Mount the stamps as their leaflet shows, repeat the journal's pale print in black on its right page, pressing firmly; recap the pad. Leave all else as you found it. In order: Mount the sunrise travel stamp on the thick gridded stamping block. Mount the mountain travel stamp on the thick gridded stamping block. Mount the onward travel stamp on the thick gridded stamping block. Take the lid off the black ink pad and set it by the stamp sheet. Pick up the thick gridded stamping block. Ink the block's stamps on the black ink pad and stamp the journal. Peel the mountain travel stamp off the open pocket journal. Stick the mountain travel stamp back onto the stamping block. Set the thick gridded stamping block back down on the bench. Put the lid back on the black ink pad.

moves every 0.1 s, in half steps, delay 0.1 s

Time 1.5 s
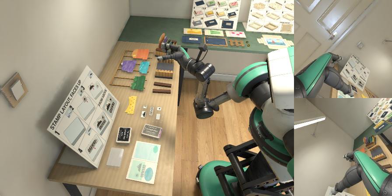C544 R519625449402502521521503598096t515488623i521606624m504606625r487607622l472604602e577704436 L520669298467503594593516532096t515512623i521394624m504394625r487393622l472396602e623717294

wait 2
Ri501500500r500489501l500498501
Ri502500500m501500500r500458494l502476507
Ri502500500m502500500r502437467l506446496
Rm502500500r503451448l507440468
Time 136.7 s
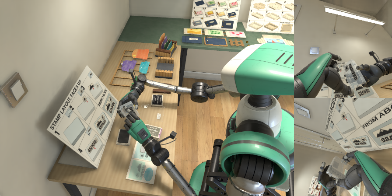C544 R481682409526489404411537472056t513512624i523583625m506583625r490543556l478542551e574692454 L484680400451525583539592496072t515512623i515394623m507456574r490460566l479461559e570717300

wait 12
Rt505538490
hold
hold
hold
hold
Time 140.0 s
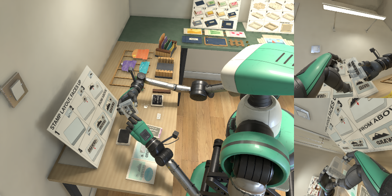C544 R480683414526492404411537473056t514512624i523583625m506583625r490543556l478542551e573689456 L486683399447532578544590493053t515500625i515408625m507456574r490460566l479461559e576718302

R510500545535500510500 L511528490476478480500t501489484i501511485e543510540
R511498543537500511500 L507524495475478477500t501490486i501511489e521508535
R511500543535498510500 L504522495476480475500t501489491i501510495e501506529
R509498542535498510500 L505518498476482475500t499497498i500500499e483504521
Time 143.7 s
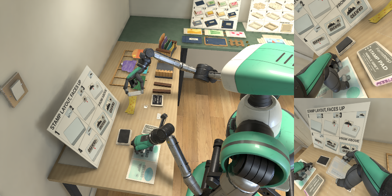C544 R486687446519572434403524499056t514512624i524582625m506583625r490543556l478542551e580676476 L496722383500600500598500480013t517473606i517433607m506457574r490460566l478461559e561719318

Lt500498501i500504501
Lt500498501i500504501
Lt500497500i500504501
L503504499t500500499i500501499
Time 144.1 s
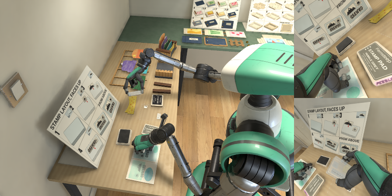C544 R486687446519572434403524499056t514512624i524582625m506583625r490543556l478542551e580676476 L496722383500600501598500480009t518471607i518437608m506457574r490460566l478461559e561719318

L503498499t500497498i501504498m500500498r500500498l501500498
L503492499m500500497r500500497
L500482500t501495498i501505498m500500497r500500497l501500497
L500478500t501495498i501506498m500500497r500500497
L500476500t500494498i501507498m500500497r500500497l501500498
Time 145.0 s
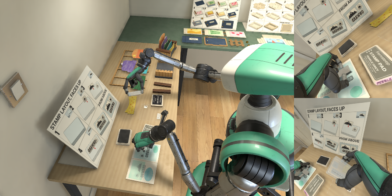C544 R486687446519572434403524499056t514512624i524582625m506583625r490543556l478542551e580676476 L496716383500600500598500480009t518470607i518437608m506457568r490460560l479460554e558718321

Lm500500497r500499498l500500498
L499498502
L489494510500498500500e478490500
L474490521502496501500m500499498r499499499l500499499e459482503
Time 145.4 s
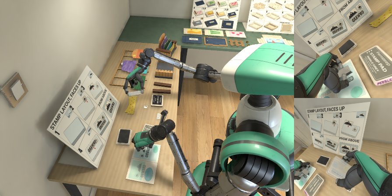C544 R486687446519572434403524499056t514512624i524582625m506583625r490543556l478542551e580676476 L496716383500600500598500480009t518471607i518437608m506457564r490459558l479460552e558718321

Rt505538490i498481497 L452490530506492505500e461482512
L442496539514488509500e465486512
L450510554515486514500m500499500r500499499l500499499e475488510
L461520563512484517500e481492516
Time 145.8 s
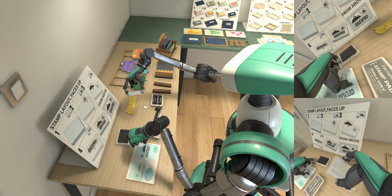C544 R486687446519572434403524499056t515512624i523583625m506583625r490543556l478542551e580676476 L488714389497600504599503486009t518471607i518437608m506456563r490458557l478459551e550714323

L449510564501488507500e450470534
L431492556493492492500e413440543
L428490539489496486500e411430537
L445502522489498486500e440444524
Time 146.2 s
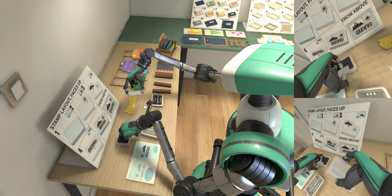C544 R486687446519572434403524499056t516512624i523583625m506583625r490543556l478542551e580676476 L477716401493600505600507494010t518471607i518437608m506455563r490458556l478458551e539708329

L471512510e472472511
L492514503499500497500e493494501
L502512501
Rt502538490m500481495 L501506498
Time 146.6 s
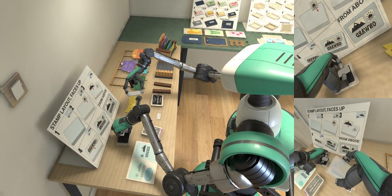C544 R486687446519572434403524499056t516512624i523583625m506583625r490543556l478542551e580676476 L469718404500600500600500495010t518471607i518437608m506455563r490458556l478458551e532700333

hold
hold
Lt500495498i501505498r500499500
Lt500498499i500502499r500499500
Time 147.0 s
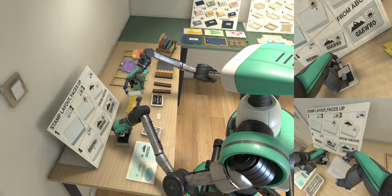C544 R486687446519572434403524499056t515512624i523583625m506583625r490543556l478542551e580676476 L469719404500600500600500495010t518471607i518437608m506455563r490458556l478458551e532701332

Lt500501500i500499500r500501500
Lt500502500r500501500
Lt500503500i500498500
Lt500503500i500497500
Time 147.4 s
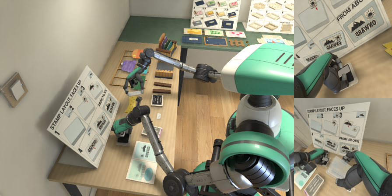C544 R486687446519572434403524499056t515512624i523583625m506583625r490543556l478542551e580676476 L469719404500600500600500495011t518472607i518437608m506455563r490458556l478458551e532701332

Lt499505500i499492500m500501502r500500501l500501501
Lt499509500i498486499m500501505r500501502l500501503
Lt498511504i497480503m500502507r500501506l500501503
Lt497515511i498482512m500501507l501501506
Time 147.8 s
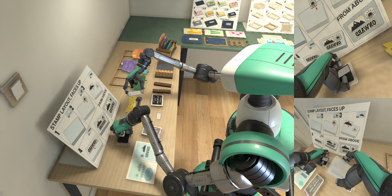C544 R486687446519572434403524499056t515512624i523583625m506583625r490543556l478542551e580676476 L469719404500600500600500495024t517480607i516425608m506456566r490459558l478459553e532701332

Lt498520517i499485517m500500506l500500504
Lt499525514i500491512r500500502l500500503
Lt500530506i501492505r500500502l500500502
Lt500535497i501489499m500500501r500500502
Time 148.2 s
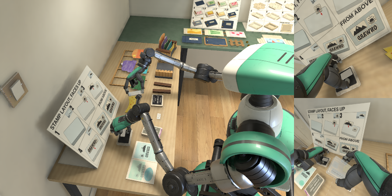C544 R487687445519572434403524499056t515512624i523583625m506583625r490543556l478542551e580676476 L468714404499600501600501496041t515486625i515404625m506456573r490459563l478460557e531699333

Lt501529493r500500502
Lt504515494
Lt505502499r500501501l501501501
Lt505496502
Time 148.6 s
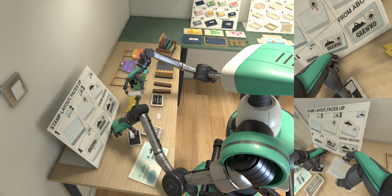C544 R486687446519572434403524499056t515512624i523583625m506583625r490543556l478542551e580676476 L469717404502600500600498495082t514522618i516394624m506457574r490459565l478460559e531700333

Lt503491504r500500501
Lt502489504
Lt503487505
Lt503486505
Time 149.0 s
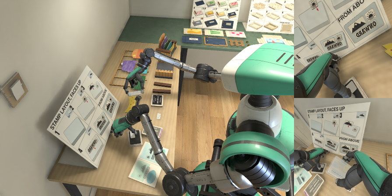C544 R486687446519572434403524499056t515512624i523583625m506583625r490543556l478542551e580676476 L469717404502600500600498495081t516522618i516394623m506457574r490460566l479461560e531700333

Lt501484506
Lt503483506
Lt501482506
Lt504481506
Lt503480506
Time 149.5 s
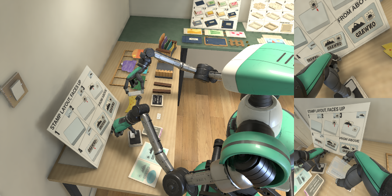C544 R486687446519572434403524499056t515512624i523583625m506583625r490543556l478542551e580676476 L470717404502600500600498495079t515519620i516394623m506457574r490460566l479461560e531700333

Lt504479506
Lt506479506
Lt504480505
Lt504481505
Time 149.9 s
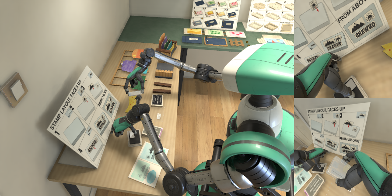C544 R487687445519572434403524499056t515512624i523583625m506583625r490543556l478542551e580676476 L470717404503600500600497495076t516517621i516394623m506457574r490460566l479461560e531700333

Lt503482504
Lt503483504
Lt503484504
Lt503486503
Lt502488502
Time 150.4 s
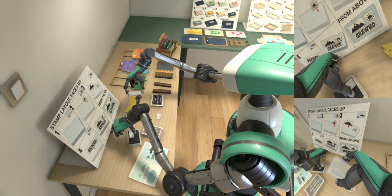C544 R487687445519572434403524499056t515512624i523583625m506583625r490543556l478542551e580676476 L470716404503600500600497495074t517514622i516394623m506457574r490460566l479461560e531700333

Rt502538490 Lt502490502
Lt502492501
Lt502495500
Lt502496500
